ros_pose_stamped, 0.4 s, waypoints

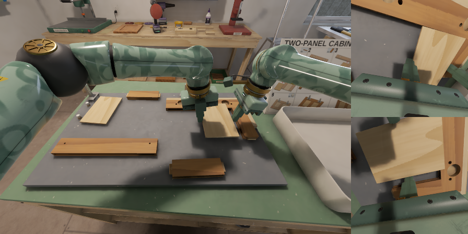R 515 -222 65, 1 14 -99, 100 1 1, 0. L 513 -93 65, 0 -18 -98, 1 -98 18, 0. Base. Head 0 47. Camera 188 -1 417, 69 0 -73, 0 -100 0
right_pose: {position: {x: 0.5149, y: -0.2219, z: 0.0654}, orientation: {x: -0.701, y: -0.710, z: -0.053, w: 0.046}}
right_gripper: {position: 0.0000}
left_pose: {position: {x: 0.5135, y: -0.0927, z: 0.0649}, orientation: {x: 0.996, y: 0.006, z: -0.001, w: 0.090}}
left_gripper: {position: 0.0000}
base: {forward: 0.0000, left: 0.0000, turn_left: 0.000}
head: {pan: 0.000, tilt: 0.813}

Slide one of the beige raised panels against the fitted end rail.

right_pose: {position: {x: 0.5121, y: -0.2258, z: 0.0592}, orientation: {x: -0.703, y: -0.707, z: -0.058, w: 0.051}}
left_pose: {position: {x: 0.5110, y: -0.1075, z: 0.0590}, orientation: {x: 0.995, y: 0.003, z: -0.001, w: 0.102}}
left_gripper: {position: 0.0005}
